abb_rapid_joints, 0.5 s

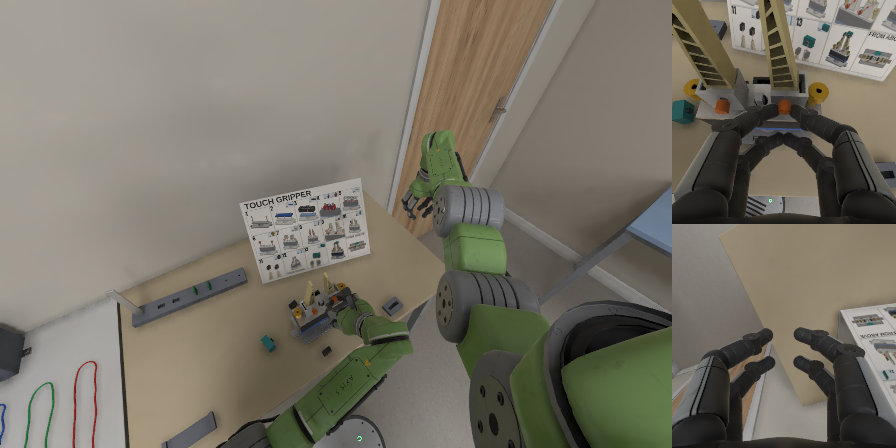R joints 21 60 26 3 146 107 35, 662 -422 202, 0 0 -100, -1 100 0, 22, tips 18 -19 146, 18 19 147, -18 19 146, -18 -19 146. L joints -64 -13 47 66 -8 -115 -153, 422 -92 120, 67 26 -69, 36 -93 0, 8, tips 18 12 147, 18 -12 147, -18 -6 145, -18 6 145. Torso joints 826. Base. Camera 112 -19 822, 66 -14 -74, -21 -98 0
T_ROB_R: MoveAbsJ [20.9,59.6,25.8,3.1,145.9,106.8,34.7], vmax, fine, tool0;
T_ROB_R: g_MoveTo 21.9;
T_ROB_R: Set_thumb [18.4,-19.1,146.5];
T_ROB_R: Set_index [18.4,18.8,146.7];
T_ROB_R: Set_middle [-18.4,18.7,146.2];
T_ROB_R: Set_ring [-18.4,-18.8,146.2];
T_ROB_L: MoveAbsJ [-64.3,-13.1,47.0,66.0,-8.1,-114.6,-152.5], vmax, fine, tool0;
T_ROB_L: g_MoveTo 8.1;
T_ROB_L: Set_thumb [18.4,12.0,146.8];
T_ROB_L: Set_index [18.4,-12.1,146.9];
T_ROB_L: Set_middle [-18.4,-5.6,145.2];
T_ROB_L: Set_ring [-18.4,5.5,145.2];
Set_torso [826.1];
Set_base [0.0,0.0,0.0];

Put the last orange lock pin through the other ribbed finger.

T_ROB_R: g_MoveTo 21.8;
T_ROB_R: Set_index [18.4,19.3,146.6];
T_ROB_R: Set_middle [-18.4,18.8,146.1];
T_ROB_R: Set_ring [-18.4,-18.9,146.1];
T_ROB_L: MoveAbsJ [-64.2,-13.1,46.9,65.9,-8.2,-114.4,-152.6], vmax, fine, tool0;
T_ROB_L: g_MoveTo 10.6;
T_ROB_L: Set_thumb [18.3,13.0,146.7];
T_ROB_L: Set_index [18.4,-13.2,146.9];
T_ROB_L: Set_middle [-18.4,-6.6,145.3];
T_ROB_L: Set_ring [-18.4,6.6,145.3];
Set_base [-0.1,0.0,0.0];
